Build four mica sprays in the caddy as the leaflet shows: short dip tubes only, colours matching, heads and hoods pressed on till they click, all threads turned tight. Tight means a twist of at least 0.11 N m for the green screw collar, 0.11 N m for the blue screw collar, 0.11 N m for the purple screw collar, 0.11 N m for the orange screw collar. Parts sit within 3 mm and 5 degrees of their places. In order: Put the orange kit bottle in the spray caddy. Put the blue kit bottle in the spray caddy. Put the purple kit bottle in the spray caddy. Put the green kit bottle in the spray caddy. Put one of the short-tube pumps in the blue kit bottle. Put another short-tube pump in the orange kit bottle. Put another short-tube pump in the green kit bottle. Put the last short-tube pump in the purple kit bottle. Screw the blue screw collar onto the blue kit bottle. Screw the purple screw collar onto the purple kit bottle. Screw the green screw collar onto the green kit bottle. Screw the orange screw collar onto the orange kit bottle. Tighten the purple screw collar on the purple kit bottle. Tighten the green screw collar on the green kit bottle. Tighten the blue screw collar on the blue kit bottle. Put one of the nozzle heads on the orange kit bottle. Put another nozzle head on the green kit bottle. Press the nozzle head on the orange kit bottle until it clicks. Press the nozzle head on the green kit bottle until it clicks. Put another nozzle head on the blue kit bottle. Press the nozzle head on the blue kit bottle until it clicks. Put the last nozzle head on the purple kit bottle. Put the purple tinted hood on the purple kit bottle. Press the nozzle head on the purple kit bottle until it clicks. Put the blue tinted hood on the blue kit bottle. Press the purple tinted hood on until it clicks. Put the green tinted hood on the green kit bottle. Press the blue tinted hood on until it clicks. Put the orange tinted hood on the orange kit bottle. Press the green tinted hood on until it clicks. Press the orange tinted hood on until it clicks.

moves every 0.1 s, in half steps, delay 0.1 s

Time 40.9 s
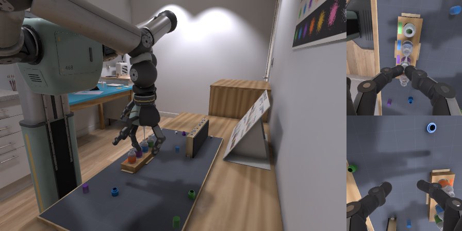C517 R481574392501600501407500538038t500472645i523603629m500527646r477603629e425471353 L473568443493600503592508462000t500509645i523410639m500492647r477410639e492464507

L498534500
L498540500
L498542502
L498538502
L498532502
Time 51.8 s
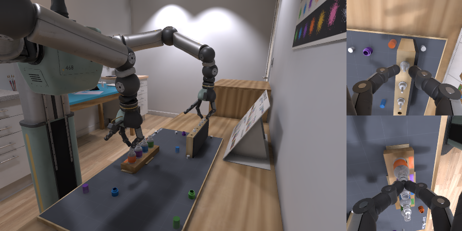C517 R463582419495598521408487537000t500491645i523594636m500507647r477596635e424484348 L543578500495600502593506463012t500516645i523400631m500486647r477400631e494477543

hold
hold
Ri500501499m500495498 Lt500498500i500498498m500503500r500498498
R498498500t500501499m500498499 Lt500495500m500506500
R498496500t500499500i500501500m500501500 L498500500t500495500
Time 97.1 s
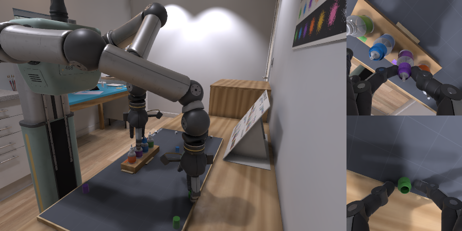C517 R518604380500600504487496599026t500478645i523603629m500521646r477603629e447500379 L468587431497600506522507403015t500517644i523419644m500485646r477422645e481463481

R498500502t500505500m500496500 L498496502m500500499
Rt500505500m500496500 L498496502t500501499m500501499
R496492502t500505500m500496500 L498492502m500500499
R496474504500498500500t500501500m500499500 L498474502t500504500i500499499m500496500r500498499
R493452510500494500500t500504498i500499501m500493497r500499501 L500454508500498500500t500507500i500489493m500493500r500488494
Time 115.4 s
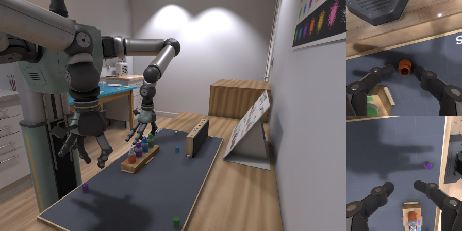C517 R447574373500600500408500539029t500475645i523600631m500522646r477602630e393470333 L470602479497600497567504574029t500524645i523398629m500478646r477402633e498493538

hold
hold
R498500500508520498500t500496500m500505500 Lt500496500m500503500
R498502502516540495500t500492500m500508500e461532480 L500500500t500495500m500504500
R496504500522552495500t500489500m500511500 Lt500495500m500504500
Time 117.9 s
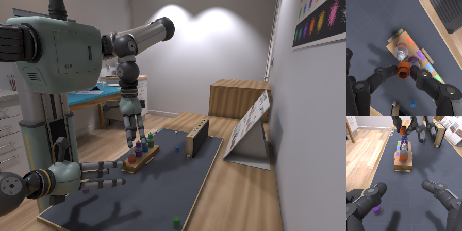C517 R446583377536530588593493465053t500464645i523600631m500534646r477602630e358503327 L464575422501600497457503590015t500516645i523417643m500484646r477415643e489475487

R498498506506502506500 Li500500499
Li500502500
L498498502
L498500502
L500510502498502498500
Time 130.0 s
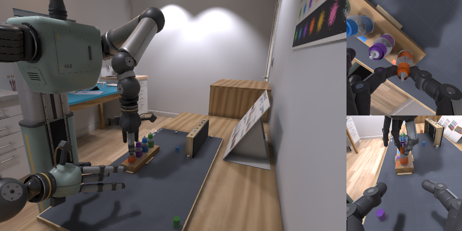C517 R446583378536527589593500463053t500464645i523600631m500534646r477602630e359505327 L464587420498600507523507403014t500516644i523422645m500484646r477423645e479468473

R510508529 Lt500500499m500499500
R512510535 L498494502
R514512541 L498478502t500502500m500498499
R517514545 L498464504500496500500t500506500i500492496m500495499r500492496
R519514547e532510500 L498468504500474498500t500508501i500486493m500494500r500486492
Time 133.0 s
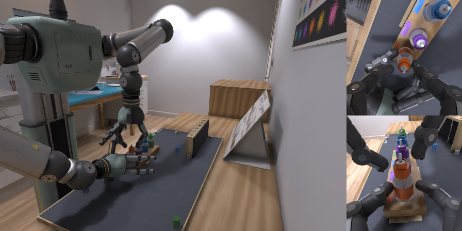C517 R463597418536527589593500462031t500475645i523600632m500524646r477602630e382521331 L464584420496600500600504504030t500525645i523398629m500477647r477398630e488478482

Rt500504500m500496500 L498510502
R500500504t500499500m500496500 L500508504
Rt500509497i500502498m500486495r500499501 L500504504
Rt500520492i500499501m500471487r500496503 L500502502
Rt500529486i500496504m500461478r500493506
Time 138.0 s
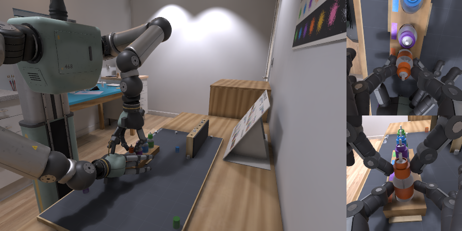C517 R463597418537527589592500462027t500476644i523584643m500521646r477578645e382521331 L464586420496600502593504464019t500519644i523422645m500482646r477417643e486476480

R507498522t500492500i500512492m500509500r500514492 L500464506500496500500t500507501i500487493m500494500r500489493
R512498535i500510493r500514492 L508464528500474500500i500484491r500490493
R515500543t500496500i500509493m500504501r500513491 L519478557498444498500i500485491r500492494
R515500543i500507494m500501501r500511492 L522500561498442500500t500501500i500487491r500491493
R514498537r500508494 L515518543500460500500i500491493r500492493
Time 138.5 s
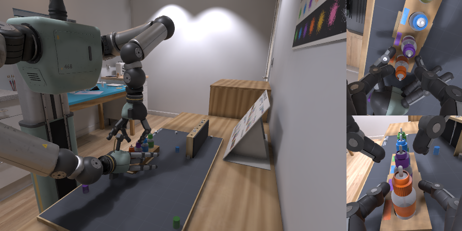C517 R466597427537527589592500462043t500469645i523598633m500530646r477597634e387524333 L467581429496600500600504494031t500525645i523403634m500476646r477404635e491475491

R507498522i500504496 L505518522500478500500r500494495
Rr500502498 L498508506i500497497r500496497
Ri500505495r500502498
R498498502
Li500497497
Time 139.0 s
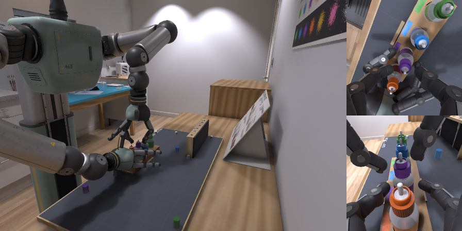C517 R467597429537527589592500462042t500469645i523598633m500529647r477600631e388525334 L468583431496600499600504504031t500525645i523400632m500476646r477398630e492477494

Lr500499499
hold
R500500504 L500498502
hold
L500500504
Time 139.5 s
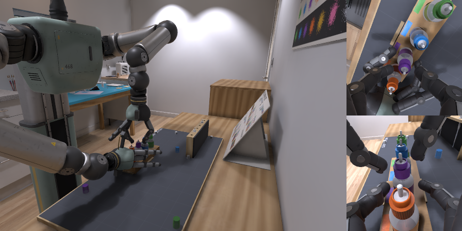C517 R467597430537527589592500462042t500469645i523598633m500529647r477601631e388525334 L468583431496600499600504504031t500525645i523400632m500476646r477399630e492477494

hold
hold
R498498502498498500500t500502500m500497500r500502498 Li500497498
R498496500t500504500m500495500 L498500502t500497500i500498498m500506499r500500499e496496492
R498496500500500500500m500495500 L498502502t500500501i500498498m500501500r500499499
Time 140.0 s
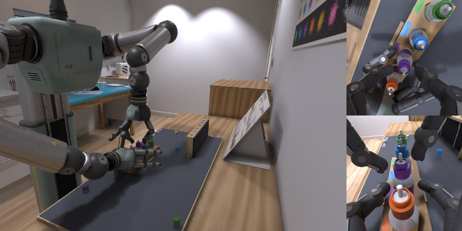C517 R467597430536528589593500463041t500470645i523598633m500528647r477600631e388525334 L468583431496600499600504504031t500525645i523399631m500476646r477399630e492477494

Rt500504500m500495500 L498502502t500497500i500500499m500504499r500499499
Rt500504500m500495500 L498504502500500500500t500501500i500499499m500498500r500496496
Rt500504500m500495500 L500504502m500498501
R500500504t500504500m500495500 L500504500
Rt500504501m500495500 L498504500
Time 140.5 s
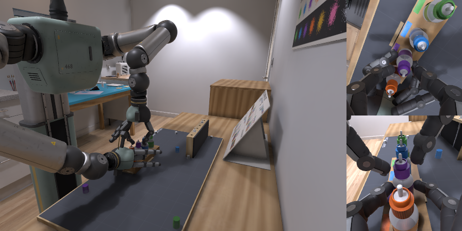C517 R467597429536528589593500462028t500475645i523598633m500521647r477600632e388525334 L469585431496600500600504504029t500524645i523397629m500478646r477400632e492477493

R500500504t500504499i500504496m500491497r500502498 L498504502500498500500
R500500506t500515495i500502498m500475489r500499500 L498502502
Rt500525488i500499501m500462478r500497503 L498502502
Rt500528487i500496503m500460476r500495504 L500502502
Rt500528487i500495504m500460476r500495504
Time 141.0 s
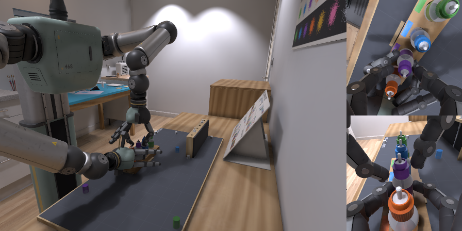C517 R467597430536528589593500462022t500478644i523595635m500518646r477596635e389525334 L468586431496600500600504505030t500524645i523397629m500477647r477400632e492478492

R498498502i500495504r500495504
Ri500495503r500495503
Ri500497502
Ri500497502r500497502
Ri500496503r500495503
hold
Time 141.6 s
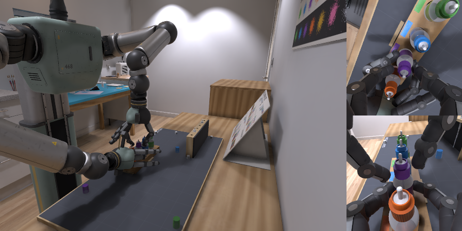C517 R467597430536528589593500462021t500479644i523589640m500518646r477589640e389525334 L468586431496600500600504505030t500524645i523397629m500477647r477400632e492478492

R498498500i500499500 L496498502
Ri500502499r500497501
hold
Rr500497501
Rr500496502
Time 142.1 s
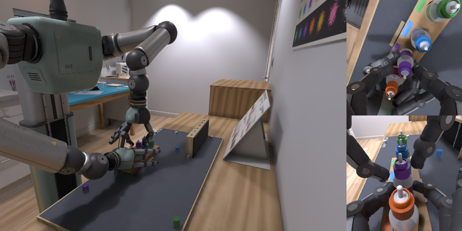C517 R467597430536528589593500462021t500479644i523587641m500518646r477582643e388525334 L468586431496600500600504505030t500524645i523397629m500477647r477400632e492478492

Rr500495502 L500500502t500497500m500504500r500497497
L500502504t500494500m500506500
L500502504t500490500
Lt500496500m500506499r500497497
L500500502t500495500m500506500
L498502502t500494498i500501501m500511496r500497497
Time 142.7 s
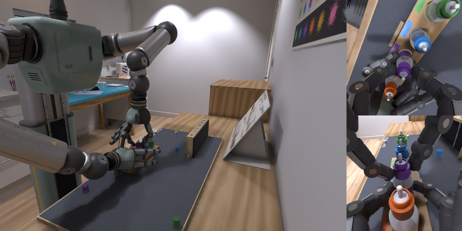C517 R467597430536528589593500462021t500479644i523587641m500518646r477577645e388525334 L469587431496600500600504505019t500518645i523397629m500482647r477401632e492478492

Lt500481491i500505504m500530485r500499499
Lt500471483i500506505m500543470r500502502
Li500506505m500542472r500505504
Lt500472485i500506505r500506504
Lt500471484i500506505m500544471r500506504
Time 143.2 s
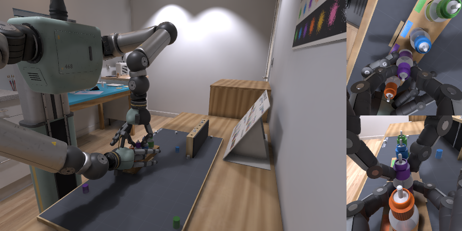C517 R467597430536528589593500462021t500479644i523587641m500518646r477577645e388525334 L468587431496600500600504505014t500516644i523403633m500484646r477404635e492479492

L498498502500506500500t500473485i500507505m500542472r500505504
L500498502500518500500t500478490i500507504m500535480r500507504
L500500502500524500500t500484493i500507504m500528486r500507504
L498500502500526500500t500487495i500507504m500523490
L498498504500526500500i500507504r500505503
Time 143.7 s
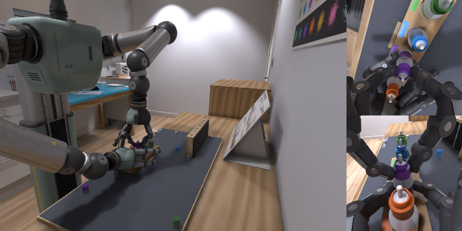C517 R467597430536528589593500462021t500479644i523587641m500518646r477577645e388525334 L469587431496600500600504494014t500516644i523413640m500484646r477414642e492478492

L498498504500526500500t500486494i500507504r500505502
L498498502500526498500t500484493m500526488r500503502
L498500502500526498500t500481491m500530484
L498500502500526500500t500478489i500501500m500534481r500502501
L498498502500528500500t500475488m500537478r500500499
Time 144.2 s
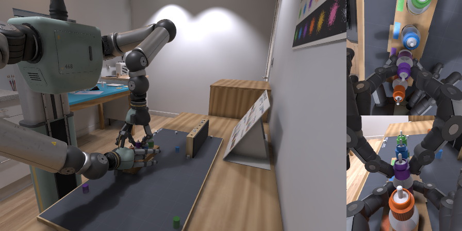C517 R467597430537528589593500462021t500479644i523587641m500518646r477577645e388525334 L468587431497600502594504467014t500517644i523421645m500485646r477419644e491476490

L498498502500520500500t500473485m500541474r500499499
L498498502500510500500t500471484i500501500m500543471r500500499
Lr500502501
Lm500542472
hold
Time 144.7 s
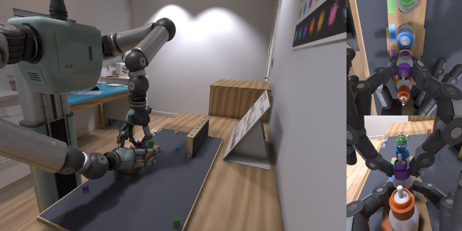C517 R467597430537528589592500462021t500479644i523587641m500518646r477577645e388525334 L468587431496600502590504456014t500516644i523422645m500485646r477421644e490475489

L500500504498506500500
L500500504498516500500e496492496
L498498502500524500500
L498498502500528500500
L498498502500528500500
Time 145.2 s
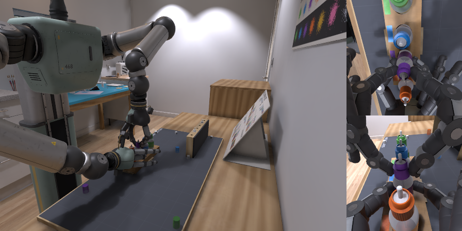C517 R467597430537528589592500462021t500479644i523587641m500518646r477577645e388525334 L468587431496600502584504445013t500516644i523422645m500485646r477422645e489473488

L498498502500528500500
R498498502500500500500 L500498502500496500500
hold
hold
hold
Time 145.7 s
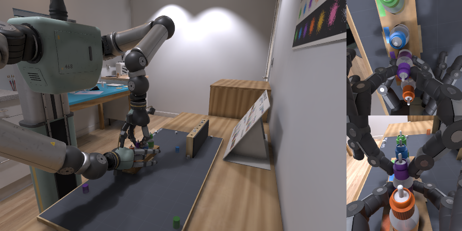C517 R467597429537528589592500461021t500479644i523587641m500518646r477577645e388525334 L469587431496600503580505441014t500516644i523422645m500485646r477422645e489473488

hold
Rt500520492m500469485 L498498504t500478489m500534481
Rt500507498i500501500m500488496 Lt500492497m500513495
R498498500t500499500m500500501 L498496502t500501500m500500501
Rm500501500 L498496502m500499500
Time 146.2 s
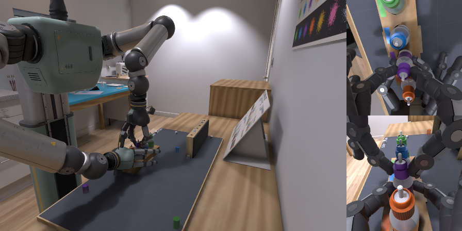C517 R467597429537528589592500461023t500477644i523587641m500519646r477577645e388525334 L469587431496600503580505441015t500517644i523422645m500484646r477422645e489473488

R498498500t500500499 L498496502t500501500
R498498500t500500499m500500499 L500492504m500500499
Rt500498499m500501499 L500476504498498500500t500502499m500498499
R498498498t500493500i500504497m500508499r500508496 L500460508496488502500t500507500i500492496m500493499r500492496
R491492482t500489501i500510493m500512500r500514492 L505454518486460507500t500512500i500486492m500489500r500486492
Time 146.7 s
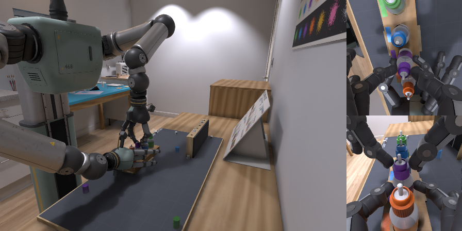C517 R467597429537528589592500462029t500475644i523588641m500521646r477577645e388525334 L469583431496600502581504442020t500519644i523422645m500482646r477422645e489472489

R482486463t500492501i500511492m500509501r500514492 L512458529479430511500t500514501i500486492m500488501r500484491e534502610
R475480445t500496501i500510492r500516490 L514468539475414519500t500514501i500487492m500488501r500487491e534520632
R468472432i500506495r500512492 L514476541474408528500t500509500i500490493r500489491e526536645
R470458434t500501500r500509493 L514482539476408533500t500505500i500491494r500495496
R475444445t500501500i500504496r500505496 L514486539478410539500i500493495r500492493
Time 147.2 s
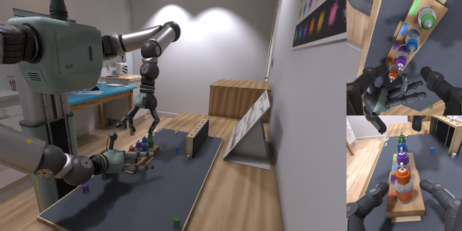C517 R461592415537528589592500461047t500467645i523599632m500531647r477598633e379519330 L472574439487596475598515508051t500535645i523403634m500466647r477404635e497474519

R486428471i500502498 L514488539480416543500
R496416494496496494500i500502498 L514490539483418549500r500496496e475550630
R505420516477488475500i500503497 L514492539485420557500i500499499r500496497
R510432529455478454500 L514494539485424561500
R514452539443468441500e530462496 L514496539488428565500
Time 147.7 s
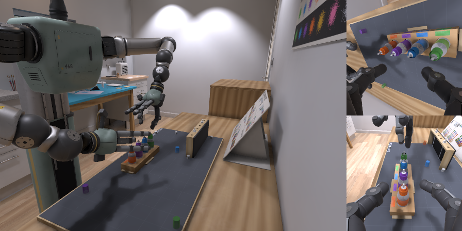C517 R459572411536534587593483468046t500467645i523600631m500531647r477602629e368507327 L475571448477581446547558567053t500536645i523399631m500465647r477399631e492489556

R516470541438460435500e550464497 L514496537488432569500r500499499
R516482541438452433500i500503498 L516500537490436575500e448536573
R516488541438448439500 L514504537491442579500e451528559
R516492541441444441500 L512508535493448583500
R515498543441438443500 L510516537493452587500
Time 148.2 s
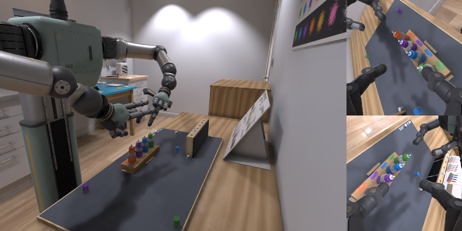C517 R464566422529564572559429539046t500467645i523602630m500531647r477602629e385495328 L479571459469553421449561561053t500536645i523399630m500465647r477397629e475502581

R515498543443432447500 L512524535495458588500
R517498543443428453500 L512540533495464586500
R516500541445426457500 L507570524496476564500
R516500541450422461500 L503594514498488536500e518550469
R514502541452416467500 L500584504499496516500e522540467
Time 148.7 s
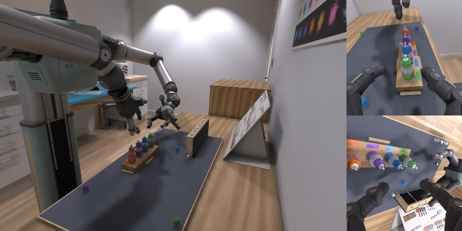C517 R469567432520583552490449586046t500467645i523603629m500531647r477602629e407485336 L482583466466529410409516539053t500536645i523399630m500465647r477397629e472510584

R515504543452414471500e602434594 L498556498500498504500
R515506543457412476500e592436605 L496526498
R513506543459408482500 L496506500
R512508541461406486500
R514512541463406492500
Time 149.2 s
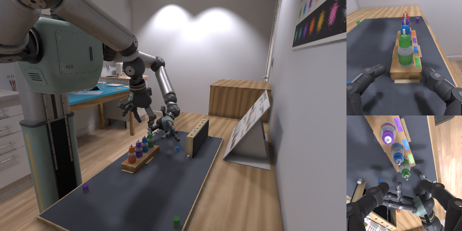C517 R474569444506597522412495547046t500467645i523603629m500531647r477602629e436466368 L482594466466528410408512538053t500536645i523399630m500465647r477397629e475517579

R514518539468408498500e554466633
R512522537472412502500e542474634
R508526528480432503500
R503528518488458503500
R500518506494480500500
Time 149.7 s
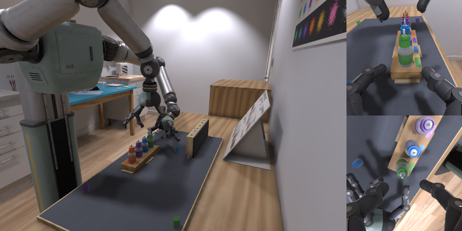C517 R477576452497600500402497481046t500467645i523603629m500531647r477602629e446461398 L482594466466528410408512538053t500536645i523399630m500465647r477397629e475517579

R498506498498494500500
R498498498
hold
hold
hold
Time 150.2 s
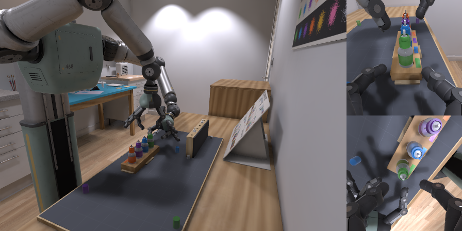C517 R477577452496600499403496478046t500467645i523603629m500531647r477602629e447461399 L482594466466528410408512538053t500536645i523399630m500465647r477397629e475517579

R496498498
L498498496
hold
hold
hold
R498502498t500503500m500496500 L494500492t500497501m500504500
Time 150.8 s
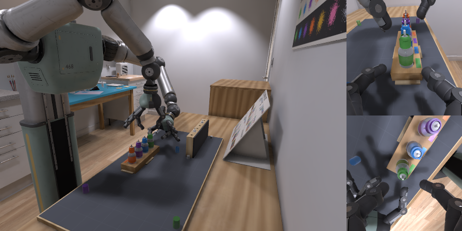C517 R477577452496600499403496478046t500467645i523603629m500531647r477602629e447461399 L482594465466528410408512538053t500536645i523399630m500465647r477397629e475517579

R498506496t500505500m500495500 L489502485t500495500m500505499
R498508496m500495500 L487504475m500506500
R498510498t500505500m500495500 L484504467t500495500m500505500
R498514498t500502500m500499500 L484506465t500495500m500505500
R498516498t500507498i500498502m500488497r500499501 L484508469t500495500m500505500
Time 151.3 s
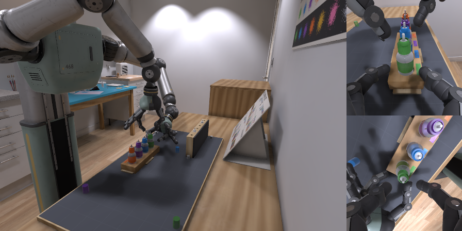C517 R477579452496600499403496478035t500472645i523603629m500525647r477602629e447463399 L480595459466528410408512538042t500531645i523399630m500471647r477397629e476519576

R498514498t500501500i500501500m500498500r500500499 L489506475t500495500m500505500
R498512498t500503500i500500501m500495499 L491504480t500495500m500505500
R498512498t500511497i500497502m500486495r500498501 L493502488t500495500m500505500
R496512500t500500501i500500499m500502501r500504496 Lt500495500m500505500
R496512500i500502499r500504496 Lt500495500m500505500
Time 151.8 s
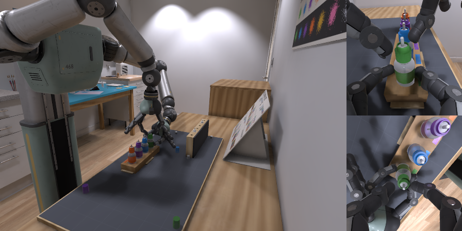C517 R477584452496600499403496478017t500479643i523600631m500514644r477598633e448466399 L478597454466528410408512538029t500524645i523399630m500478647r477397629e478522573

R498512498r500507494 L498498498t500495499i500499499m500508498
R498508498m500505501r500504496 Lt500485494i500501501m500524490r500505504
R498506498t500499500 L496500496t500475488i500504504m500537479r500506505
Lt500472486i500507506m500540476r500506505
Rr500501499 Lt500471487i500508506m500540477r500506505
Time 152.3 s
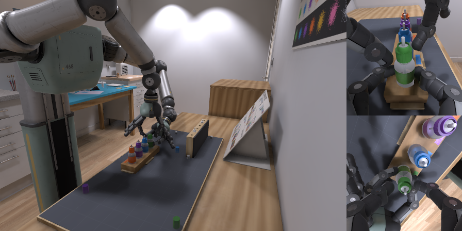C517 R477586452496600499403496478030t500476645i523603629m500523647r477602629e449468400 L477597454466528410408512538022t500521644i523402634m500482645r477402633e478522572

Lt500472487r500506505
Li500506504r500507505
Rt500502500m500498500 Lt500473487i500506504r500507505
Rt500505500m500494500 Li500507504
R496500498m500495500 Lr500505503
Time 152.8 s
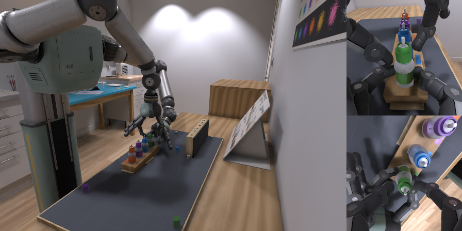C517 R477586452496600499403496478028t500476645i523603629m500522647r477603629e449468400 L477597454466528410408512538022t500521644i523411640m500482645r477410640e478522572

Rt500505500m500495500 Li500504502r500503502
Rt500505500m500495500 Li500504502
R498502500t500505500m500495500 Li500505502r500502501
Rt500506498i500499501m500491497r500499501 Lr500501500
Rt500518492i500495504m500472486r500496504 Li500504502
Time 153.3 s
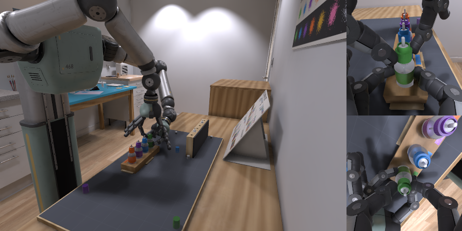C517 R477587452496600499403496478017t500482645i523603629m500517647r477603629e449468400 L477597454466528410408512538022t500521644i523419644m500482645r477415642e478522572

R496500498t500528484i500494505m500458472r500494505 Lr500501501
Rt500527485i500494505m500460474r500494505 Li500502501r500503502
Rt500525487i500494505m500463477r500494505
R498498498500502502500t500526487i500494505m500460475r500494505 Lr500498499
R498498500500512502500t500527486i500493505m500459474r500493505 Lr500498499
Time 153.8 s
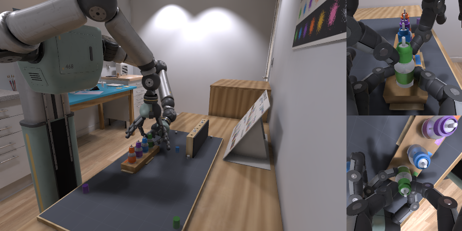C517 R477587452496600499403496478013t500484644i523595635m500515646r477596635e449468400 L477597454466528410408512538022t500521644i523422645m500482645r477418644e478522572

R498498500500522500500i500493504m500459473r500494504
R496498498500526500500i500494504 Lr500497498
R496498498500526500500i500494504m500459474r500495503
R498498498500526500500i500493504r500495503
R498498500500526500500i500497502r500495503 Lr500501500
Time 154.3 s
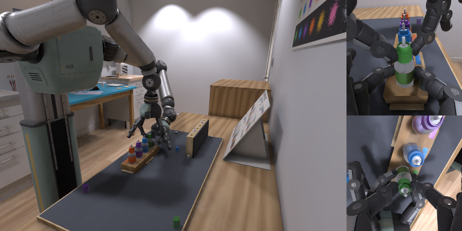C517 R477587452496600500400496499013t500484644i523586642m500515646r477588641e450470398 L477597454466528410408512538022t500521644i523423645m500482646r477413641e478522572

R498498500500526500500
R498498498500526500500t500526486i500499500r500497501
R496498498500526500500i500500499e502506500 Lr500504502
R496498498500524500500r500498501
R498498498500516500500i500497501r500496502 Lr500505502
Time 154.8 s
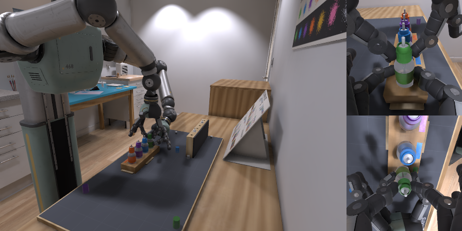C517 R477587452496600501403496523013t500484644i523583643m500515646r477582643e450472396 L477597454466528410408512538022t500521644i523423645m500482646r477416642e478522572

Ri500495502
Lr500504501
hold
R496498500
hold
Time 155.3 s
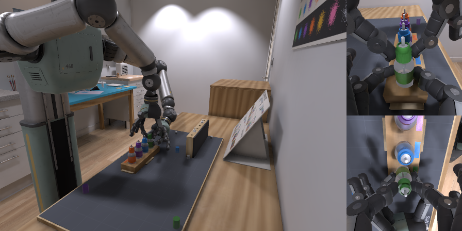C517 R477587452496600501404495527013t500484644i523578645m500515646r477579645e450473395 L477597454466528410408512538022t500521644i523423645m500481646r477422644e478522572

R498498500500506500500
R498498498500516500500
R496498498500524500500
R496498498500528500500
R496498498500528500500
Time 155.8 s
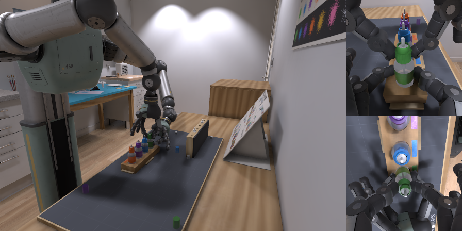C517 R477587452496600502408496539013t500484644i523578645m500515646r477579645e450474395 L477597454466528410408512538022t500520644i523423645m500481646r477422644e478522572

R498498500500526500500
R498498500500526500500
R498498500500528500500
R498498498500528500500
R498498498500526500500t500525487m500461475r500499500
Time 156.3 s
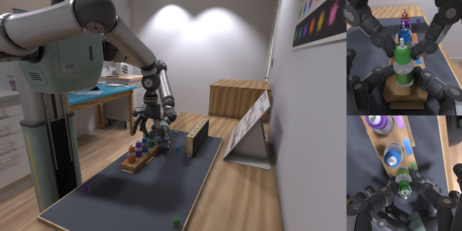C517 R477587452496600502421496561012t500484644i523578645m500514646r477579645e450476392 L477597454466528410408512538022t500520643i523423645m500481646r477422644e478522572

R498498498500500500500 L498498498500500500500t500474488m500541475r500500501
hold
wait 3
Rt500524488m500463477 Lt500476489m500540477
Rt500512495m500480491 L498498500t500488496m500521492
R498496500t500499500m500499500 Lt500501500m500501500
